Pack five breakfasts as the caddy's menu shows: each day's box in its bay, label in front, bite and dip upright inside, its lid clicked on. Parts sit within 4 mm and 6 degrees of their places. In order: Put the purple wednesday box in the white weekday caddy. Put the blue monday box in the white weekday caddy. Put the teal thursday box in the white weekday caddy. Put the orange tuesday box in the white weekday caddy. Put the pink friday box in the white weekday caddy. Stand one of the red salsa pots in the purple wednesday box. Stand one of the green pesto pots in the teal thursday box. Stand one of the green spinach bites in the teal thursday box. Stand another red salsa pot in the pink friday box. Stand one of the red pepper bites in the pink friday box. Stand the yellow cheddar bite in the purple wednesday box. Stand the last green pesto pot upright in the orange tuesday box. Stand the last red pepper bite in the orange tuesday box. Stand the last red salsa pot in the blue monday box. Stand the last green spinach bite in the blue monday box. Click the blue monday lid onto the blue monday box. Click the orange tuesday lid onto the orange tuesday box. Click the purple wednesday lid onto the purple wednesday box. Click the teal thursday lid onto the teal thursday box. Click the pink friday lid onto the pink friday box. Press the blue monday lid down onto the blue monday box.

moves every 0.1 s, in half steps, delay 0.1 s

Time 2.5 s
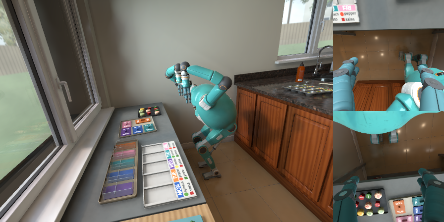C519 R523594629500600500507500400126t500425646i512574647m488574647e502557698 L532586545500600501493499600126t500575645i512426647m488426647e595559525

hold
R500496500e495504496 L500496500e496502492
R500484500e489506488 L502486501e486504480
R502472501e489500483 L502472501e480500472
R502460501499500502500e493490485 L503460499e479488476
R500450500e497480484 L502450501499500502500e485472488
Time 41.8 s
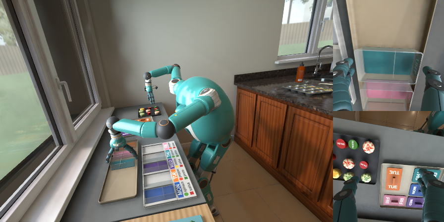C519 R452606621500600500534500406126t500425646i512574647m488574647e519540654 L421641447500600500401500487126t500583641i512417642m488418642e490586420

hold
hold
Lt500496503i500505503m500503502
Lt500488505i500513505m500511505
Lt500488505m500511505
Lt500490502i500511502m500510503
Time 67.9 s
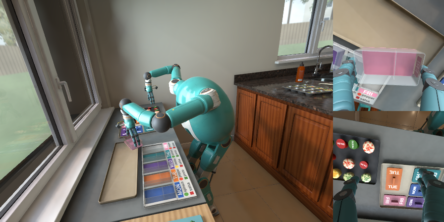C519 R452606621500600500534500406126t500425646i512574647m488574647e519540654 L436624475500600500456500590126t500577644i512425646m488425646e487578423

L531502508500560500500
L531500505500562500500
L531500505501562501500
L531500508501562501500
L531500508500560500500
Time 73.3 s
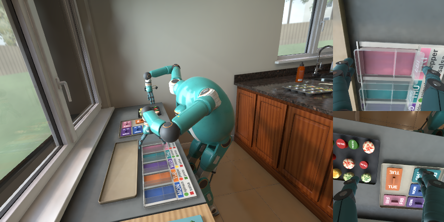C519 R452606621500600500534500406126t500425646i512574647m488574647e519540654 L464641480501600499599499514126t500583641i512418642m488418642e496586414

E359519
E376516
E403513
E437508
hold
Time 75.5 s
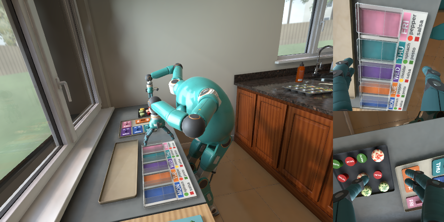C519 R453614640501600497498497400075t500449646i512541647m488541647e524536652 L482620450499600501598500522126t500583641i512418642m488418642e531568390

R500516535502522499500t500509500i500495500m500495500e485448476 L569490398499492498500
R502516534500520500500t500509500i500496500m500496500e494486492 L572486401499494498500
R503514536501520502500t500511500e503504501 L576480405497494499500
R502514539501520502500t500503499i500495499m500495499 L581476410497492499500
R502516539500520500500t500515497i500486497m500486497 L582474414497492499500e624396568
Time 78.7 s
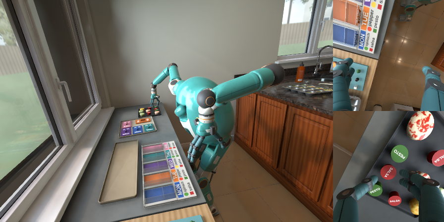C519 R457641679498600498431497428047t500468645i512532646m488532646e512538653 L534604396501600501592499539126t500583641i512418642m488418642e604532416

R500518500
R500510500
R500504500
hold
Rt500504500i500496500m500496500
Rt500511500i500489500m500489500
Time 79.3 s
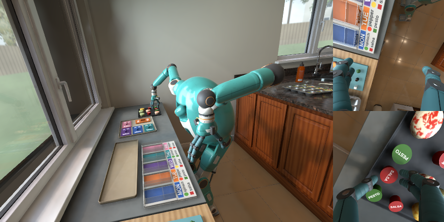C519 R457643679498600498431498428046t500468645i512531646m488531646e511538653 L535604396501600501592499539126t500583641i512418642m488418642e604532416

Rt500503500i500498500m500498500
Rt500502500i500499500m500499500
Rm500496500
Rm500496500
Rm500496500
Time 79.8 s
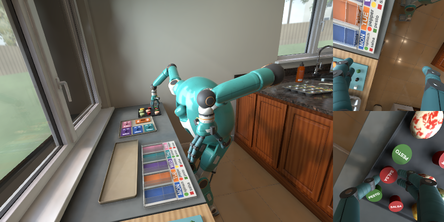C519 R457643679498600498431498428036t500473645i512527646m488524646e511538653 L535604396501600501592499539126t500583641i512418642m488418642e604532416

Rt500501500m500501500
Rt500505499i500497500m500498500
Rt500503500m500497500
Rt500500501i500499500
Rt500502499i500498499m500499499
Rt500505498i500497499
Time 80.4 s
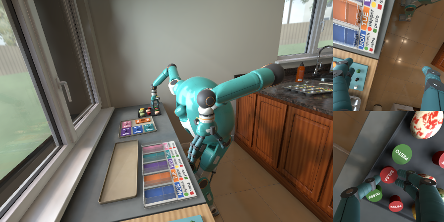C519 R457643679498600498431498428033t500474646i512527647m488521647e511538653 L535604396501600501592499539126t500583641i512418642m488418642e604532416

Rt500506498i500496499m500498499
hold
hold
R500488500
R500472500
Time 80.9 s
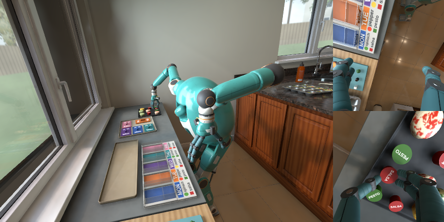C519 R457643679498600498431498428032t500476645i512527646m488522646e511538653 L534604396501600501592499539126t500583641i512418642m488418642e604532416

R500446500
R499428494
R494434461502498499500
R486452423
R480474395499498498500
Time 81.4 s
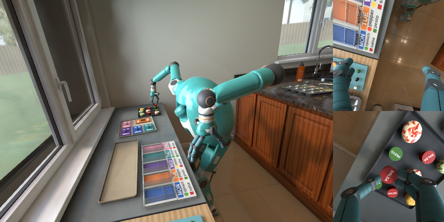C519 R456628673498600499431498428032t500476645i512527646m488522646e518531650 L535604396501600500592499539126t500583641i512418642m488418642e604532416

R478494381499498498500
R476504375500496500500e481494497
R475506373e472500501
R475506373498498501500e460504502
R476506375499498498500e449510503
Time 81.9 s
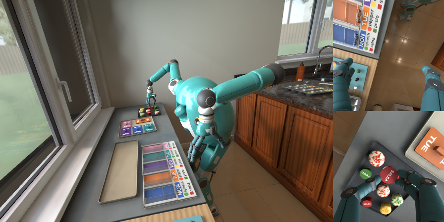C519 R449627640498600499433498426032t500476645i512527646m488522646e512529649 L535604396501600500592499539126t500583641i512418642m488418642e604532416

R476506375499498498500e439520505
R476506375e428530505
R478506374498498501500
R478506374
R482504375500498500500
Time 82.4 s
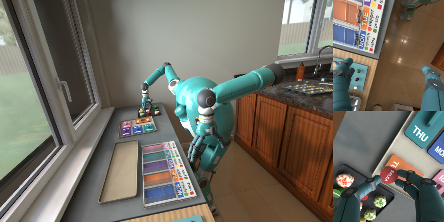C519 R442628605499600499435498424032t500476645i512527646m488522646e490538649 L535604396501600500592499539126t500583641i512418642m488418642e604532416

R489504371500498500500
R496504373498498501500
R503504372498498501500
R510502373500498500500e390570433
R518502372500498500500e393562410
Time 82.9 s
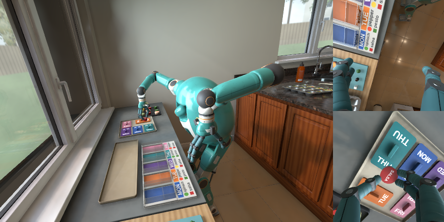C519 R440630569499600499436498423032t500476645i512527646m488522646e460557638 L535604396501600500592499539126t500583641i512418642m488418642e604532416

R525502373498498501500e404552396
R530502375498498501500
R536500377498496501500
R540500378
R542500377499498498500
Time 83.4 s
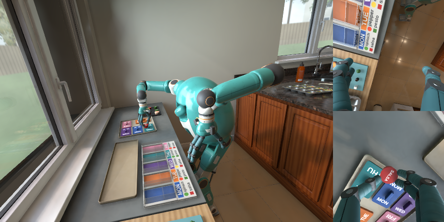C519 R448630535498600499439498421032t500476645i512527646m488522646e437570606 L534604396501600500592499539126t500583641i512418642m488418642e604532416

R542500377499498498500e469518359
R542500377
R542500377498496501500
R545500378
R543500379499496498500
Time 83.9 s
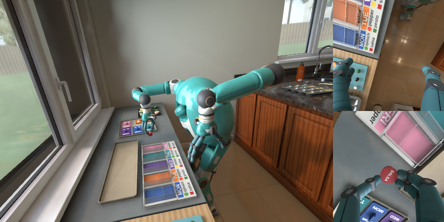C519 R459630501498600499440498420032t500476645i512527646m488522646e433574567 L534604396501600500592499539126t500583641i512418642m488418642e604532416

R542500377
R542498377
R542498377498498501500e551490383
R542500377498496501500e560488388
R543500379497496499500e571492392
